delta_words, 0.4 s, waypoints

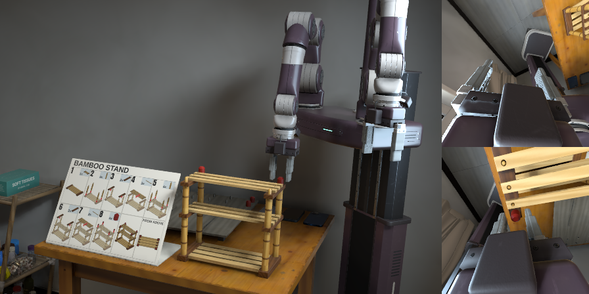R 205 409 1647, -1 100 -1, -93 0 36, 41. L 432 269 1393, 0 100 -1, -45 1 89, 94. Base. Camera 695, 1 19 98, 100 -5 0

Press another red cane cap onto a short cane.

R left 24 up 25 away 15 cw 6 L right 1 B500500500
